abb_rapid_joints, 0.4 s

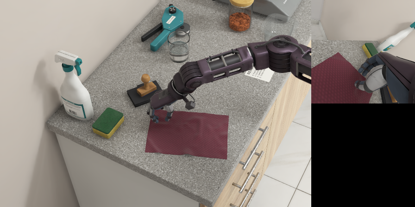R joints 70 67 -77 68 73 -47 21, 564 -480 965, 0 1 -100, 96 -26 -1, 19, tips 12 24 105, 20 55 105, 5 55 105, -8 34 55, -18 33 50. Torso joints 717. Camera 757 489 2144, -12 -66 -75, -97 24 -5
MoveAbsJ [69.6,67.2,-76.5,67.6,72.9,-46.8,20.7], vmax, fine, tool0;
g_MoveTo 18.9;
Set_thumb [12.4,23.7,104.6];
Set_index [19.6,55.1,105.0];
Set_middle [5.4,55.4,104.9];
Set_ring [-8.2,33.7,55.2];
Set_little [-17.9,32.7,49.9];
Set_torso [716.7];

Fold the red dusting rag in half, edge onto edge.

MoveAbsJ [71.6,60.4,-76.2,58.0,69.0,-48.5,24.2], vmax, fine, tool0;
g_MoveTo 19.2;
Set_thumb [12.2,23.9,104.7];
Set_index [19.5,55.2,105.0];
Set_middle [5.3,55.4,104.9];
Set_ring [-8.2,33.9,54.9];
Set_little [-17.8,32.7,50.0];
